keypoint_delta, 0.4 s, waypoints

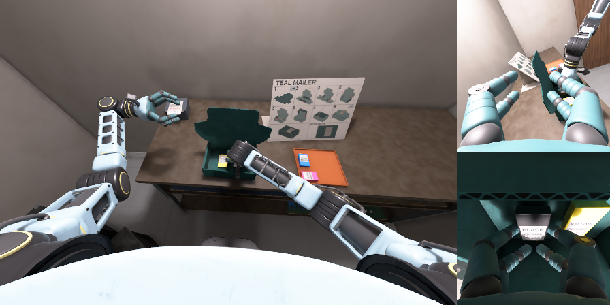R 46 617 381, 4 88 47, -100 0 8, 39, tips 19 -28 131, 19 27 131, -19 12 127, -19 -11 127. L -198 380 444, 100 4 4, 2 43 -90, 48, tips 18 32 130, 19 -32 131, -19 -32 131, -19 32 131. Base. Head 4 56. Camera 1454, 0 83 55, 100 0 0

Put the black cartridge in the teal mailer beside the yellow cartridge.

R502506500484501501513500498t500510498i500484496m500500500r500500500 L500500500500502496500498504t500500500i500501500m500500500r500501500 B500500500
